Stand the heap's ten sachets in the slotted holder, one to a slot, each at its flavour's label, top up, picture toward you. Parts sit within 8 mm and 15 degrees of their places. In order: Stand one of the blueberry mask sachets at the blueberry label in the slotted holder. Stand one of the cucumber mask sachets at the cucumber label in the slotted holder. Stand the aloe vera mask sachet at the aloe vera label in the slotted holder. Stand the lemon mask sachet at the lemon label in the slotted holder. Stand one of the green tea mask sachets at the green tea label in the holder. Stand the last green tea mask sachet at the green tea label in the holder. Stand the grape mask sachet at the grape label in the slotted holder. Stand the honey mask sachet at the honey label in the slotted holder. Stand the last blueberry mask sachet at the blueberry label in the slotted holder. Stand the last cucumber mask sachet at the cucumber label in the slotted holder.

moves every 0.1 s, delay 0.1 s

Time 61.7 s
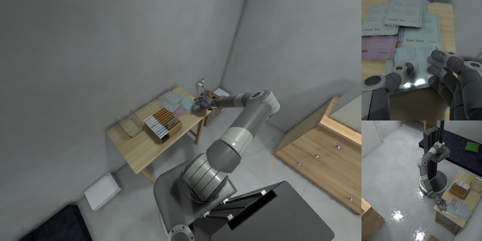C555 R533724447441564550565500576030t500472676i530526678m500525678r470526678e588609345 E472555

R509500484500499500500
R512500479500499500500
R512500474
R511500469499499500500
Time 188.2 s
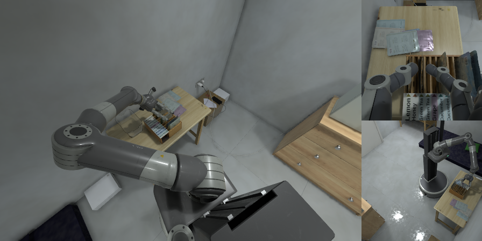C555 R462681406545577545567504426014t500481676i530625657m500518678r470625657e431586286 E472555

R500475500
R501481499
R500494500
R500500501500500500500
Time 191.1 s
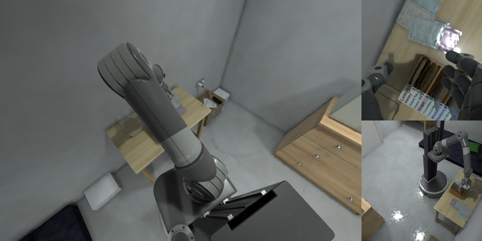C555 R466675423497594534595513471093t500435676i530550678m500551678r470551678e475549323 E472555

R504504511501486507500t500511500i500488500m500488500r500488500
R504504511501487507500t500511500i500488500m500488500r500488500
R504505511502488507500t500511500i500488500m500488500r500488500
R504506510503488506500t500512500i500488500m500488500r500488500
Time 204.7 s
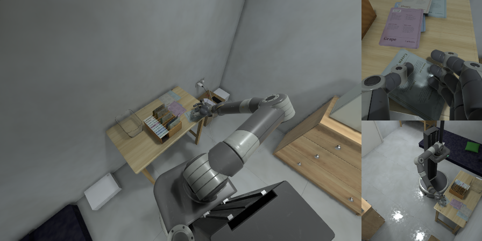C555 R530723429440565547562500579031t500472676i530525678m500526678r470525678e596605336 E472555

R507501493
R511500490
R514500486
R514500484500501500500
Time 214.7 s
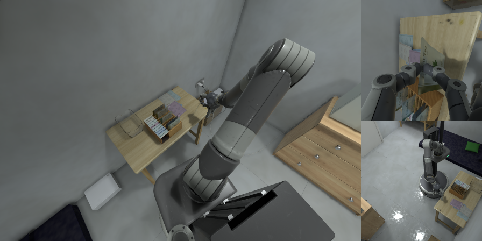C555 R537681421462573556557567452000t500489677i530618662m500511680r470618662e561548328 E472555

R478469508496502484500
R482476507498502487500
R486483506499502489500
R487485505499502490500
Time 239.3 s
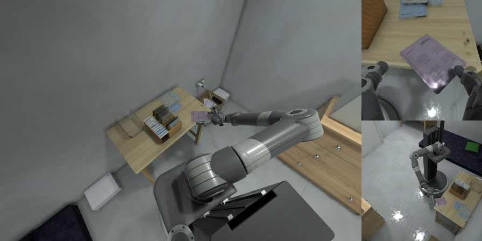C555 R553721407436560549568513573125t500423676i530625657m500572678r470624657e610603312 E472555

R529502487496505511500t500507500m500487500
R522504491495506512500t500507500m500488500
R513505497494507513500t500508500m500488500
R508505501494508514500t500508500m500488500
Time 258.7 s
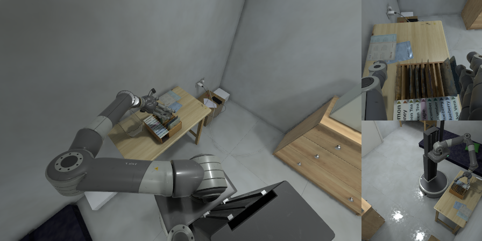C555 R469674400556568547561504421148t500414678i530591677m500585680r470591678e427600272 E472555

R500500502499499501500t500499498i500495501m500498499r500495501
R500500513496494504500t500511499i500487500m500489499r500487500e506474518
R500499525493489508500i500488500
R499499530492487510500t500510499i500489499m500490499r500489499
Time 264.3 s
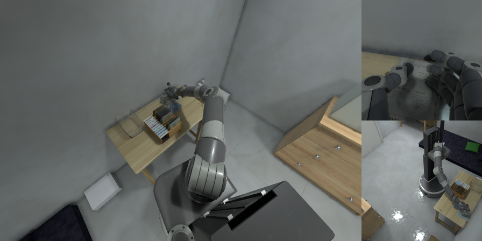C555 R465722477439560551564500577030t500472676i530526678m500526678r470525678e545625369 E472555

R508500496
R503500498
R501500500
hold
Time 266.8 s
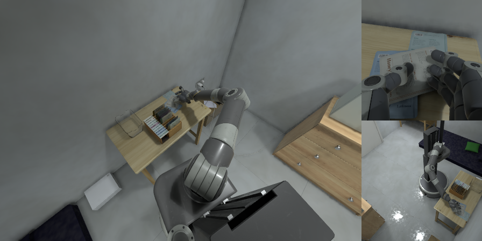C555 R491723465439562550563500577030t500472676i530526678m500526678r470525678e568620360 E472555

R506503497
R510501495
R516501492r500501500
R521501490499500499500
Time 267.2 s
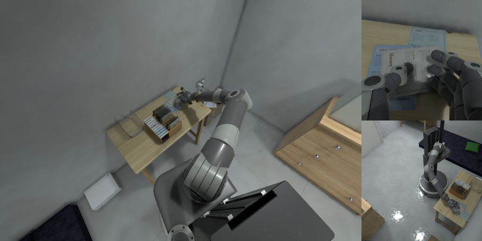C555 R494724463439562550563500577030t500472676i530526678m500526678r470525678e572620358 E472555

R524500487
R528500485
R530500482
R530500482
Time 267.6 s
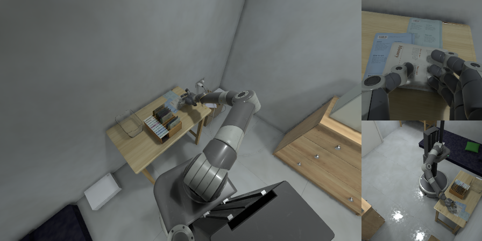C555 R506724457440563550564500577030t500472676i530526678m500526678r470526678e581618352 E472555

R529500481499499499500
R529500480
R528500478
R525501476
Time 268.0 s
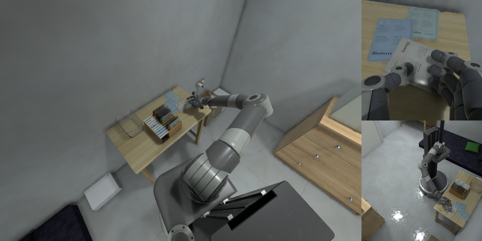C555 R519724449440564549563500578030t500472676i530526678m500526678r470526678e590615344 E472555

R520500473
R516500469499499499500
R512500467
R510500467
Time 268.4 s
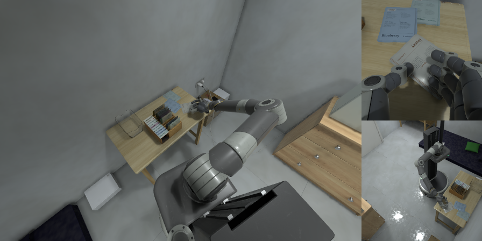C555 R528724436441564548563499578030t500472676i530526678m500526678r470526678e599612334 E472555

R510500467499500500500
R511500468
R510500471499499500500
R509500476
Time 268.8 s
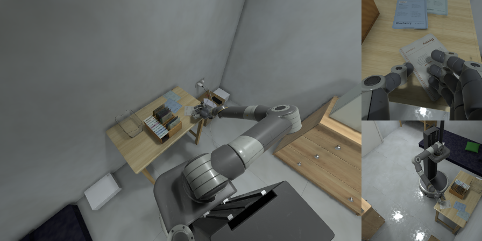C555 R532724422441565548563500578030t500472676i530526678m500526678r470526678e606610323 E472555

R507500482
R505500487
R502495494
R499490501
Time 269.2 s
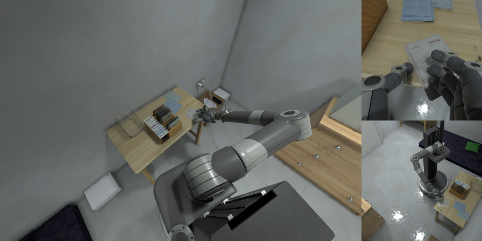C555 R535723414441565547563500578030t500472676i530526678m500526678r470526678e608609318 E472555

R492490509
R486492516
R482494520
R482495521500500499500
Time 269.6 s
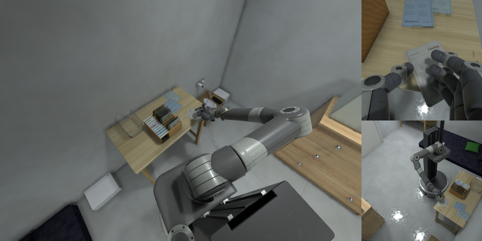C555 R531719419440565547562500578030t500472676i530526678m500526678r470526678e605606324 E472555

R488497513
hold
hold
hold
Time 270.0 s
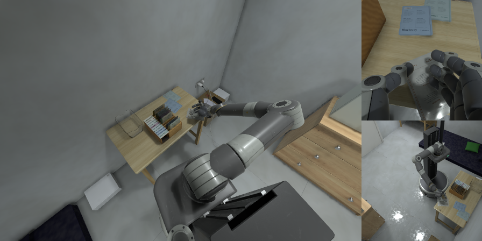C555 R527718424441566547562500578030t500472676i530526678m500526678r470526678e602605328 E472555

R497503498500499500500
R494506495500497501500
R493508493500497501500
R493508493501497500500
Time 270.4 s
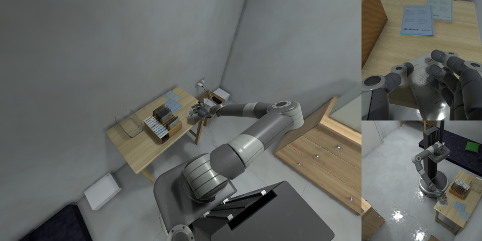C555 R525720422439565545560500580030t500472676i530526678m500526678r470526678e602607328 E472555

R495508496
R499507499
R500505500
R501502499
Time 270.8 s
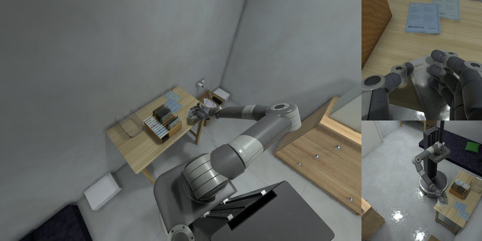C555 R524723421438565545559500581030t500472676i530526678m500526678r470526678e603610328 E472555

R504501496499501500500
R507500491
R512500487500502500500
R515500485500503500500
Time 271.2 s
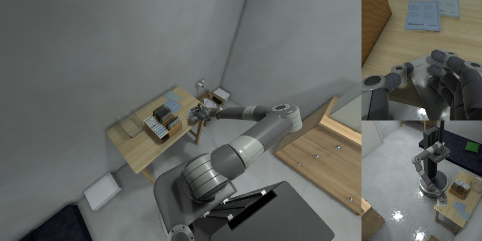C555 R526724418439565545559500580030t500472676i530526678m500526678r470526678e605610324 E472555

R513500485
R510499489500502500500
R505494494
R502488498
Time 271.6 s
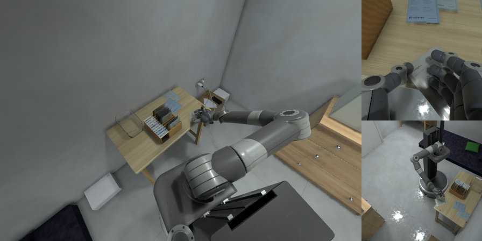C555 R532723413441565548563500578030t500472676i530526678m500526678r470526678e608609318 E472555

R500491500
hold
hold
hold
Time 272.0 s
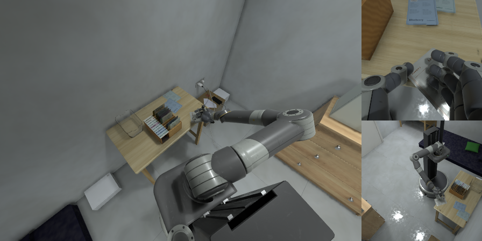C555 R532720412441565547563500578030t500472676i530526678m500526678r470526678e608607318 E472555

R500500506
R501501513
R501502515500499500500
R501503515
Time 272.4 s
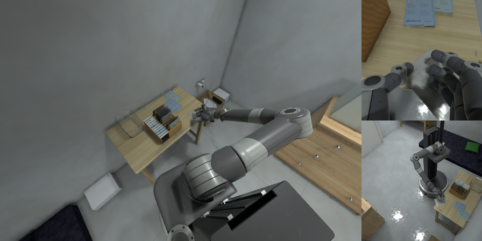C555 R532721417440565547562500578030t500472676i530526678m500526678r470526678e606607321 E472555

R501502515
R501502514
R501504508
R500507502
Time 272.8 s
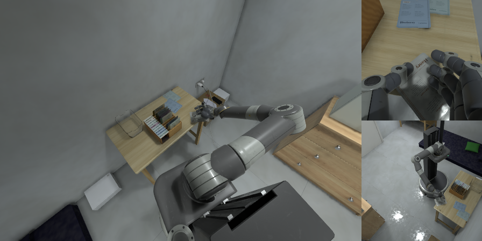C555 R532722422440565547562500579030t500472676i530526678m500526678r470526678e604609326 E472555

R501505500
R501502500
R504501502
R507500503
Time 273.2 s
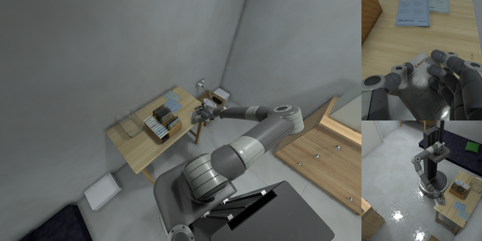C555 R533724423440565547562500579030t500472676i530526678m500526678r470526678e604610326 E472555

R509500504
R509499505
R505493503
R502488501
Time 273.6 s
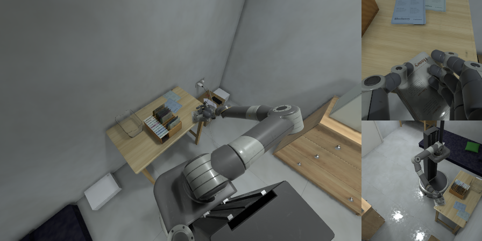C555 R537723424440565547562500579030t500472676i530526678m500526678r470526678e604609326 E472555

R500491500
hold
R499500500
hold
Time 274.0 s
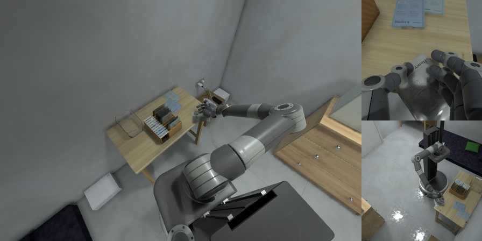C555 R537720425440565547562500579030t500472676i530526678m500526678r470526678e604607326 E472555

hold
Rt500492503i500515504m500509503r500515504
Rt500470507i500545504m500530506r500545504
Rt500449504i500579491m500547504r500579491
Rt500449500i500582477m500546501r500582477
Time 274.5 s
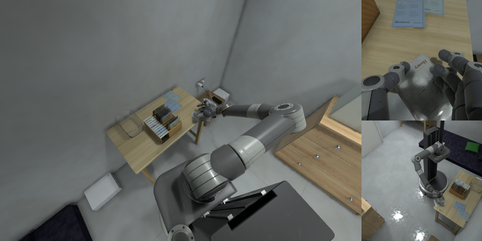C555 R537720425440565547562500579078t500450682i530566683m500551684r470566683e604607326 E472555

Rt500460495m500533497
Rm500523494
Rt500488496i500511492r500510492
Rt500492497
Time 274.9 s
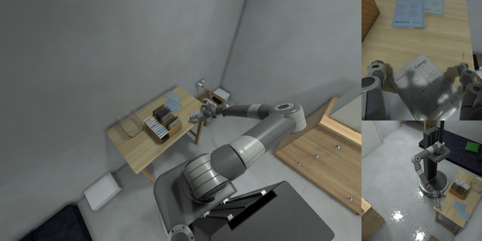C555 R537720425440565547562500579152t500412678i530622659m500587679r470622659e604607326 E472555

R503500498500501500500t500500498m500499499
R516500489498502503500t500509499m500489500
R530500480497503507500t500510499m500489500r500501499
R537501476497504508500t500509499m500490500
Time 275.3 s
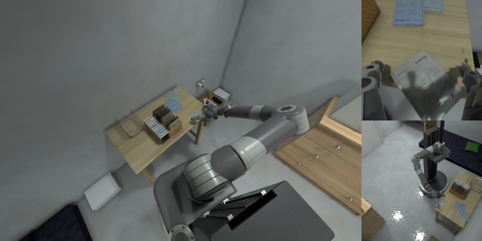C555 R544720420439563547564505577140t500417677i530624658m500580679r470624657e607607320 E472555

R537502474497504508500t500508499m500490499
R536501475497504508500t500507499m500490499e514508468
R536501476497504508500t500507499m500490499
R532502479496505509500t500507500m500488500
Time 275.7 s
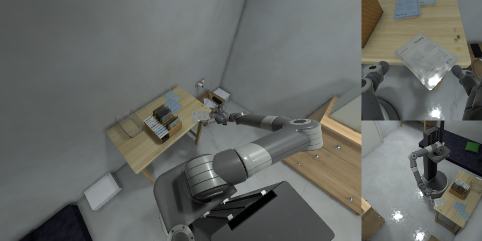C555 R560721409435558549568516572119t500425676i530624658m500568678r470625657e613610306 E472555

R526503483495505510500t500507500m500487500
R518504491495506512500t500508500m500487500
R511505497494507514500t500508500m500488500e501514499
R506506500494508515500t500509500m500488500e498511509
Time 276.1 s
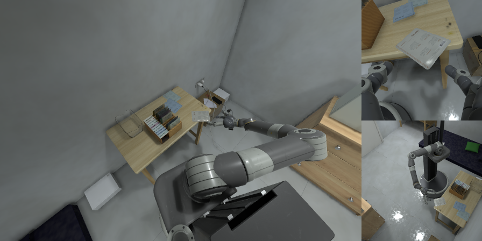C555 R568722404430550551570534563097t500433676i530624658m500554678r470625657e615615302 E472555

R505505503494509515500t500509500m500488500e497508511
R504505502494509515500t500509500m500488500e497509510
R504505502494508515500t500510500m500488500e497511510
R504505502494508515500t500510500m500488500e498515506
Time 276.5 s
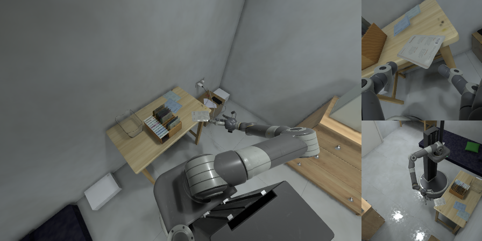C555 R570724406426538556567556549074t500442676i530624658m500540678r470625657e614619307 E472555

R504505502494509515500t500510500m500488500
R503506501494509515500t500511500m500489500
R503506501494508515500t500512500m500495500e499517501
R502505502494508515500t500512500m500496500e497512506
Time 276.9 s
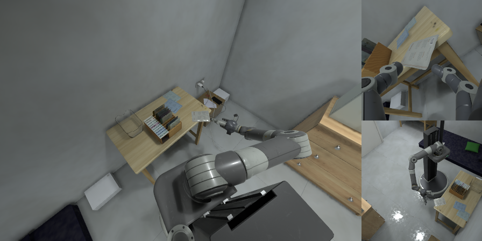C555 R572726407426527562557575535050t500454676i530624658m500527678r470625657e613627308 E472555

R501506501494509515500t500512500e498513502
R500507500494509515500t500512500
R499509500494509515500t500501500m500498500e498517500
R499508500494509515500t500501499i500499501m500497499r500497503e496512507
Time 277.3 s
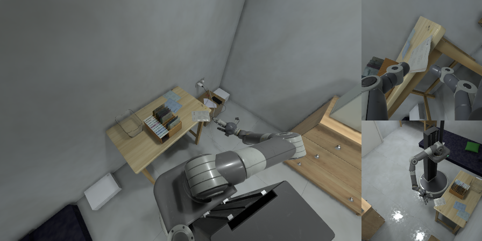C555 R572729407430517569541589520036t500466676i530624658m500526678r470625657e612633308 E472555

R498508500494508515500t500504500i500501499m500500501r500500501e497513502
R498508500494508515500m500501500e498516497
R498508499494509515500t500505500r500501499e499516495
R496507502494508513500t500501500m500500499e497509503
